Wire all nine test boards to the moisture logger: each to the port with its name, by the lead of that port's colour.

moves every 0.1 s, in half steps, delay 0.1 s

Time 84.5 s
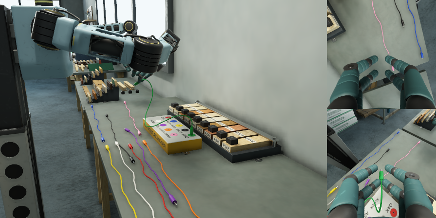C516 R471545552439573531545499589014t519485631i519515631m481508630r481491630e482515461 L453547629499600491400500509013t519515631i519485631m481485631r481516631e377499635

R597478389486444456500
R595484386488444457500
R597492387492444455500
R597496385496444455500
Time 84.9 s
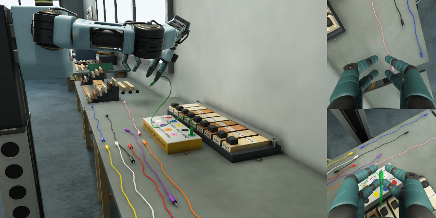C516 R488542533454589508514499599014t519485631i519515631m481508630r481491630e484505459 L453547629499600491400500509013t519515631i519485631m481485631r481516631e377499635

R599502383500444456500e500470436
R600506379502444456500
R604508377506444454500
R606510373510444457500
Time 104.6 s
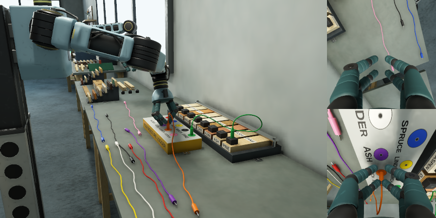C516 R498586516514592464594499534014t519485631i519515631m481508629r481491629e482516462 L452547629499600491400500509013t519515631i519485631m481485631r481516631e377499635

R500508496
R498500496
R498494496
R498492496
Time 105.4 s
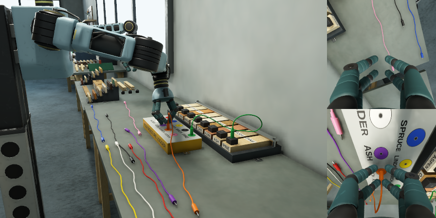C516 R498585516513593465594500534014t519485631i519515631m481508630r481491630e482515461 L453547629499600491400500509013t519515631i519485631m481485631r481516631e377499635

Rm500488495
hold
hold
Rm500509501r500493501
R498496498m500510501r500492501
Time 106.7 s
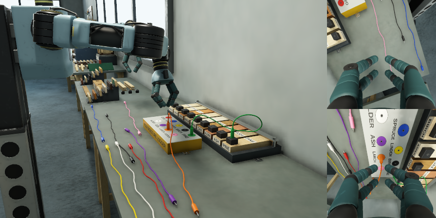C516 R498564515513594469593499537014t519485631i519515631m481516631r481485631e484506457 L456546614499597476400500504013t519515631i519485631m481485631r481516631e380499635

R521386408523476512500 L528492354440482498500
R531410380525474514500 L528492356438480496500
R537440359525472516500 L528494356436480496500e510520497
R540464349525472516500 L527498358436480494500
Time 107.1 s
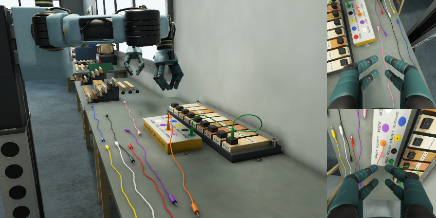C516 R502546500510598484587500550014t519485631i519515631m481515631r481485631e482496438 L461545589504583445400500494013t519515631i519485631m481485631r481516631e383503635

R543482345523472516500 L526502358436480492500
R543496345520474518500 L524510356439480490500
R540504353519476516500 L523516364443482489500
R537510369517478514500 L522524377451484489500
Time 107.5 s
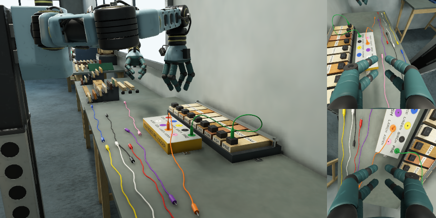C516 R509543475501600499577500563014t519485631i519515631m481515631r481485631e470496413 L465545564514558420402500483013t519515631i519485631m481485631r481516631e385508634

R528520398511484511500 L515532407463488490500
R521524428507488507500 L508538436473490493500
R510520461 L503528466
hold
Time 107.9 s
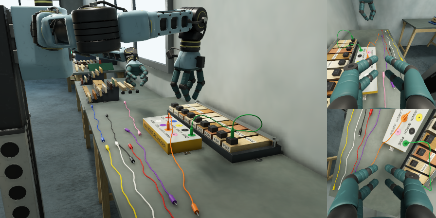C516 R514546458494600507571499570014t519485631i519515631m481515631r481485631e461497403 L468550548521539411403499476013t519515631i519485631m481485631r481516631e388517631

L498504498498498498500
hold
L498500500
hold
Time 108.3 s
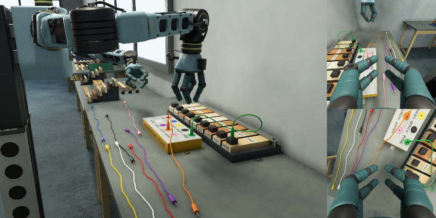C516 R514547457494600506571499571014t519485631i519515631m481515631r481485631e460498403 L469551547523537410403500475013t519515631i519485631m481485631r481516631e388519631

hold
hold
R498498504500500502500 L496500502
hold
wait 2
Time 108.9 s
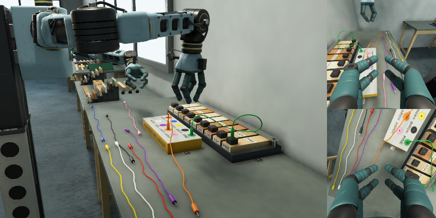C516 R514547457494600506571500571014t519485631i519515631m481515631r481485631e460498403 L468552547523538410403500475013t519515631i519485631m481485631r481516631e388519631

hold
B500498499
B501491496
B503481492
B505471489
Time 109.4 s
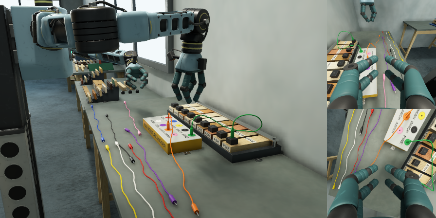C516 R514547456494600506571500570014t519485631i519515631m481515631r481485631e461498402 L469552546523537410403500476013t519515631i519485631m481485631r481516631e389519629

B506462485
B507454481
B508447478
L498498498 B509442476
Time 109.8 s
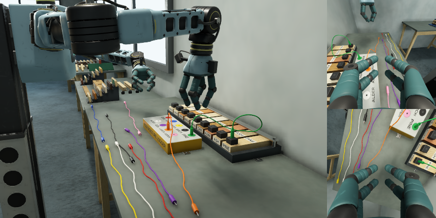C516 R520547436494600506574500567014t519485631i519515631m481515631r481485631e463498385 L478552529519537409402500480013t519515631i519485631m481485631r481516631e402519615

B509438475
B509436474
B510435473
B510435473
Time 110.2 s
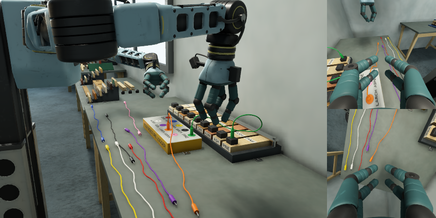C516 R526547403494600507579500562014t519485631i519515631m481515631r481485631e466498356 L492552498512537408401500487013t519515631i519485631m481485631r481516631e422519590

B509437475
B508442477
B508448478
B507454481
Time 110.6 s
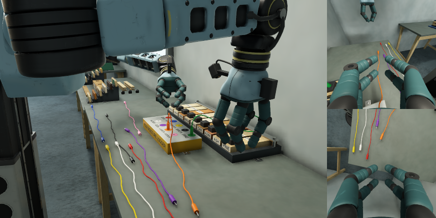C516 R531547367495600508583500556014t519485631i519515631m481515631r481485631e467498326 L504552465505538408400500495013t519515631i519485631m481485631r481516631e441519563

B506462484
B505471488
B503480492
B501490496
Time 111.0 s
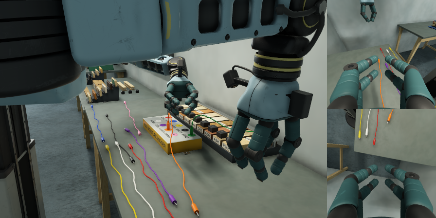C516 R532547345495600508586500551014t519485631i519515631m481515631r481485631e466498307 L510552444500538407400500500013t519515631i519485631m481485631r481516631e451519545

hold
hold
hold
hold
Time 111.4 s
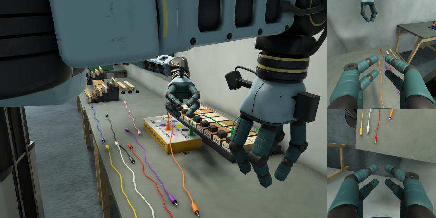C516 R532547343495600508586500551014t519485631i519515631m481515631r481485631e466498304 L510552442500537407400500500013t519515631i519485631m481485631r481516631e453519542

hold
hold
hold
hold
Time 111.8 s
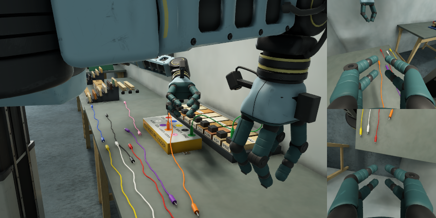C516 R532547342495600508586500551014t519485631i519515631m481515631r481485631e466498304 L510552441500538407400500500013t519515631i519485631m481485631r481516631e453519542

hold
hold
hold
L500498480
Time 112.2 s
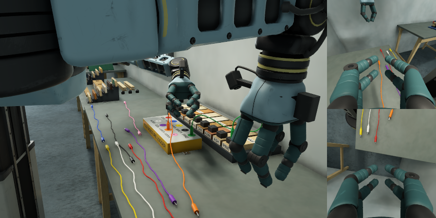C516 R532547343495600508586500551014t519485631i519515631m481515631r481485631e466498304 L510552441500538407400500500013t519515631i519485631m481485631r481516631e453519542

L502498456498500500500
L503500424496500500500
L507500402494500499500
L507504382492500499500
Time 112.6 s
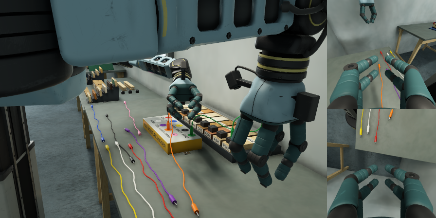C516 R532547343495600508586500551014t519485631i519515631m481515631r481485631e466498304 L511552433500536407400500500013t519515631i519485631m481485631r481516631e457521539

L508512372492500499500e571534426
L508536376490500499500e562544419
L506564390490500499500
L504594416490500499500
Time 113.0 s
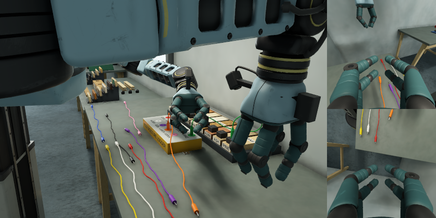C516 R532547342495600508586500551014t519485631i519515631m481515631r481485631e466498304 L513555412499531405400500501013t519515631i519485631m481485631r481516631e468527528

L501614442492500499500
L499620470494500499500
L497612486496498500500
L496596498498498500500
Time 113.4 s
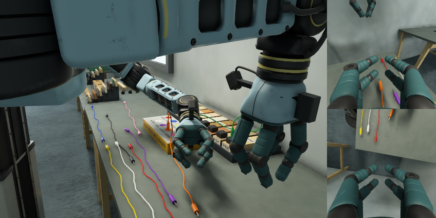C516 R532547342495600508586500551014t519485631i519515631m481515631r481485631e466498304 L513574402498527404400500502013t519515631i519485631m481485631r481516631e468540515

L496578500e483530466
L498556502
L498538502
L498520502
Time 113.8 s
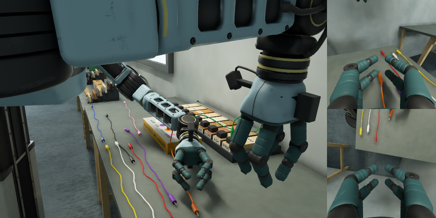C516 R532547342495600508586500551014t519485631i519515631m481515631r481485631e466498304 L513587401498526403400500502013t519515631i519485631m481485631r481516631e465547508

L498510502
hold
L498502502
hold
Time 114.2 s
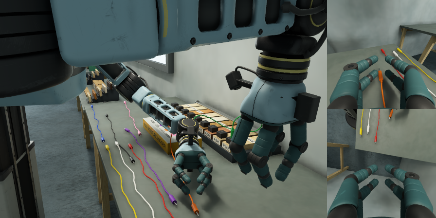C516 R532547342495600508586500551014t519485631i519515631m481515631r481485631e466498304 L513589401499526403400500501013t519515631i519485631m481485631r481516631e464548507

hold
L498500502
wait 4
L498498504
hold
hold
hold
L498504502
L498510500
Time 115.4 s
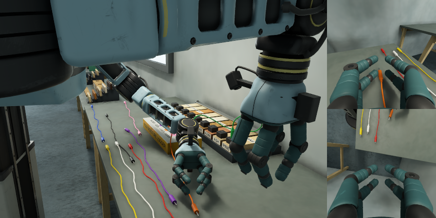C516 R532547342495600508586500551014t519485631i519515631m481515631r481485631e466498304 L513589402499526403400500501013t519515631i519485631m481485631r481516631e464548507

L498522500
L498530500
L498534502
L498532502
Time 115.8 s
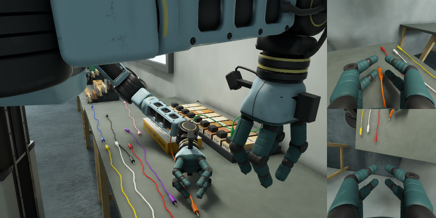C516 R532547342495600508586500551014t519485631i519515631m481515631r481485631e466498304 L513592401499526403400500501013t519515631i519485631m481485631r481516631e463550505

L498524502
L498516502
L498510502
hold
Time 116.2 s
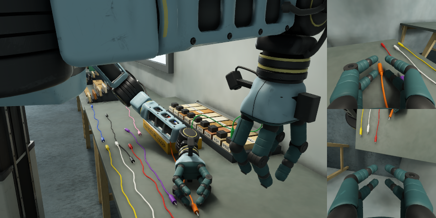C516 R532547342495600508586500551014t519485631i519515631m481515631r481485631e466498304 L513597401499526403400500501013t519515631i519485631m481485631r481516631e462551502

hold
hold
Lm500517494r500482494
Lm500518493r500481493
Lm500515495r500484495
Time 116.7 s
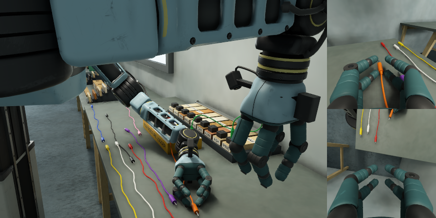C516 R532547342495600508586500551014t519485631i519515631m481515631r481485631e466498304 L513597401499526403400500501013t519515631i519485631m481490629r481510630e462551502

Lm499510497r498490496
Lm499509497r498490496
Lm499509497r498490496
hold
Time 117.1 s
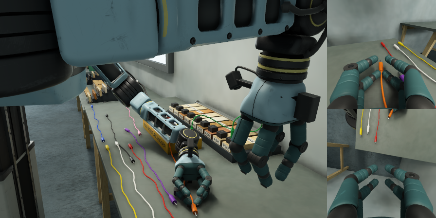C516 R532547342495600508586500551014t519485631i519515631m481515631r481485631e466498304 L513597402499526403400500501013t519515631i519485631m481491630r481509630e462551502

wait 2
L498492502
L498482502
L498462500
L500440502502502500500e519474532
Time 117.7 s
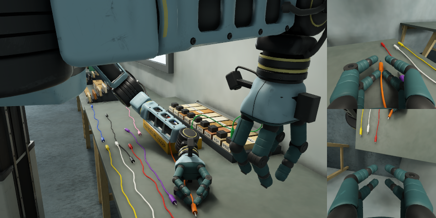C516 R532547342495600508586500551014t519485631i519515631m481515631r481485631e466498304 L513597402499526404400500501013t519515631i519485631m481491630r481509630e462551503

L500408504508510499500e542450544
L499384508516518500500e562422550
L500362524524526498500
L502352544530530497500
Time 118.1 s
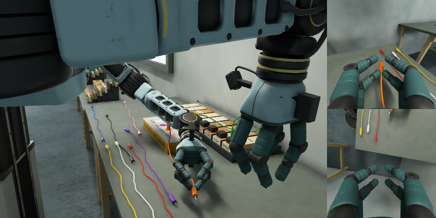C516 R532547342495600508586500551014t519485631i519515631m481515631r481485631e466498304 L513583402495530405400500506013t519515631i519485631m481491630r481509630e468544510

L501354572537536493500
L501366597539538492500
L501384621541542490500e524390542
L501404637541542488500e513400537
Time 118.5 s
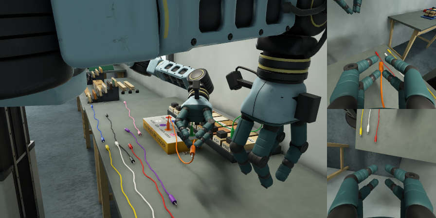C516 R532547342495600508586500551014t519485631i519515631m481515631r481485631e466498304 L514560412479549415403501524013t519515631i519485631m481491630r481509630e477524519

L500424649542544484500e503412534
L499440657542546480500e493426533
L499456661540548478500e487440531
L498468665540548476500e479444534
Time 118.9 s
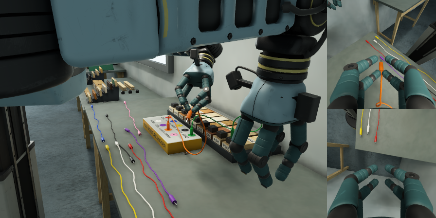C516 R532547342495600508586500551014t519485631i519515631m481515631r481485631e466498304 L514546437467570436412501547013t519515631i519485631m481491630r481509630e478508526

L497478664539548474500
L496486666537546469500
L496492666535546467500
L494498668533546465500
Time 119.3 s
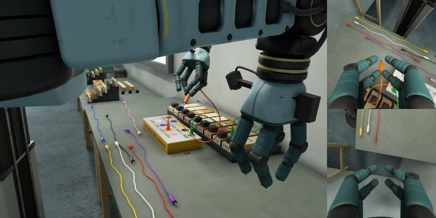C516 R532547342495600508586500551014t519485631i519515631m481515631r481485631e466498304 L514542465467587463428502569013t519515631i519485631m481491630r481509630e472500533

L494502668531546465500e431480550
L494506668527544464500e419484553
L494508668526544462500
L494512668522542462500
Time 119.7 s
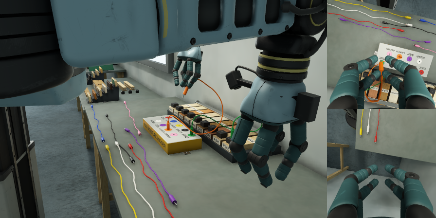C516 R532547342495600508586500551014t519485631i519515631m481515631r481485631e466498304 L514543494480597486448502585013t519515631i519485631m481491630r481509630e460497542

L496514668520542462500
L496518668518540461500
L498522669514538463500
L496528668512536463500
